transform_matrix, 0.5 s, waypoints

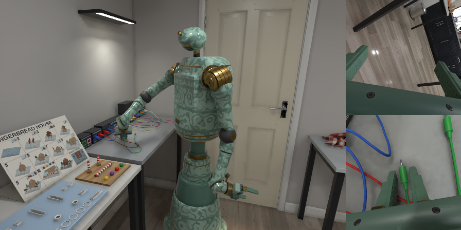R 413 -355 876, -9 -64 -77, -99 14 0, 21. L -166 320 691, -90 31 -32, -2 69 72, 110. Base. Camera 638 1128 1437, -37 -89 -26, -93 38 1
right matrix: -0.108 -0.990 -0.093 0.413 -0.759 0.142 -0.635 -0.355 0.642 0.002 -0.767 0.876; gripper: 0.021
left matrix: -0.443 -0.017 -0.897 -0.166 -0.651 0.694 0.309 0.320 0.617 0.720 -0.318 0.691; gripper: 0.110
base: 0.000 0.000 0.000

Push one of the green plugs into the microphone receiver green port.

right matrix: -0.114 -0.989 -0.098 0.413 -0.758 0.150 -0.634 -0.356 0.642 0.002 -0.767 0.875; gripper: 0.000
left matrix: -0.443 -0.017 -0.896 -0.166 -0.651 0.693 0.309 0.320 0.616 0.720 -0.318 0.691
base: 0.000 0.000 -0.001
